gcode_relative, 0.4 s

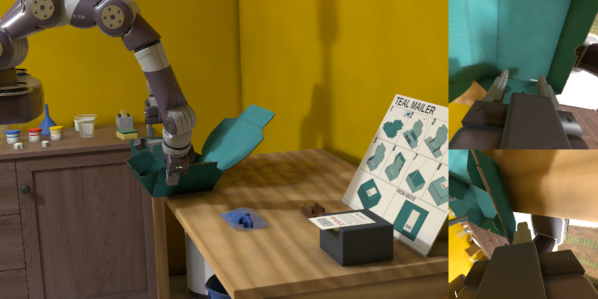R 456 -215 849, 0 61 -79, 1 -79 -61, 0. L 491 74 872, 1 -12 -99, -100 -3 -1, 62. Base. Camera 133 -2035 1322, 24 95 -21, 97 -25 -4

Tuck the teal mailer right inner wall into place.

T1 G91 G1 X0.4 Y-0.1 Z-0.2 A0.0 B0.0 C0.0 S0.4
T2 G91 G1 X2.9 Y45.5 Z10.7 A5.9 B-0.1 C1.2 S84.0
